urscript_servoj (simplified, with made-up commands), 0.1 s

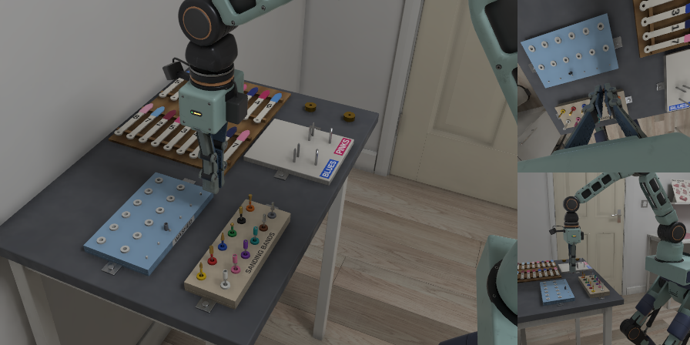R joints 9 28 -4 96 3 55 -5, 529 -110 85, 1 0 -100, -16 -99 0, 6. Torso joints 236. Base. Camera 272 603 686, 19 -77 -61, -96 -26 2
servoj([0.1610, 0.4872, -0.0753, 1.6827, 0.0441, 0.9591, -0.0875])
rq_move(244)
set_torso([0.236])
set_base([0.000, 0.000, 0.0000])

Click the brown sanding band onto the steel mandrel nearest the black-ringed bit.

servoj([0.1513, 0.3679, -0.0785, 1.8720, 0.0366, 0.8993, -0.0830])
rq_move(254)
